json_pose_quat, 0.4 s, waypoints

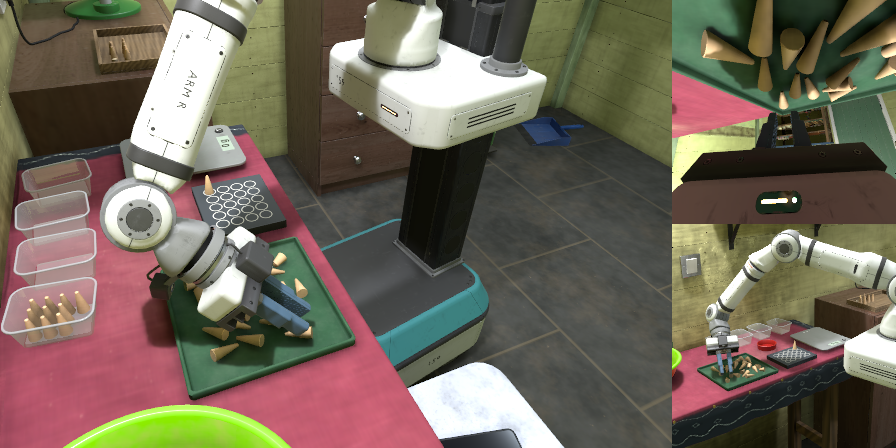R 517 376 44, -60 42 -68, -58 -82 1, 19. Base. Camera 715 721 506, -46 -64 -62, -83 56 4
{"arm": {"position": [0.517, 0.376, 0.044], "rotation": [0.119, -0.872, 0.279, 0.384], "gripper": 0.019}, "base": [0.000, 0.000, 0.000]}

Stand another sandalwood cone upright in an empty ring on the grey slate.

{"arm": {"position": [0.518, 0.375, 0.021], "rotation": [0.123, -0.869, 0.279, 0.389]}}
